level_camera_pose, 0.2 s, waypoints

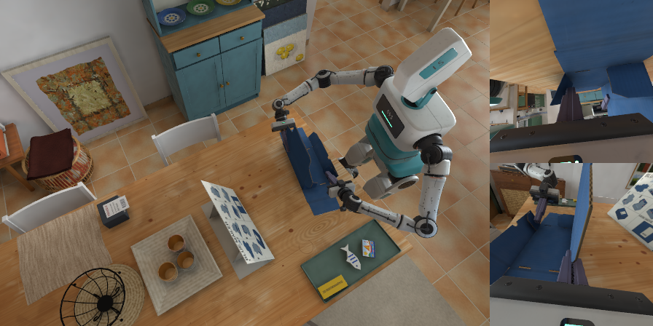R 229 1364 881, 23 46 -85, -96 0 -26, 3. L 430 1385 735, -22 47 85, -97 0 -25, 0. Base. Camera 1429, -1 86 50, 100 1 0
R557841470523546415404500474003 L607846434478547585403500475000 B500500500

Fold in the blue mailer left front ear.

R558843470523547415403500474000 L605844429478548585403500475000
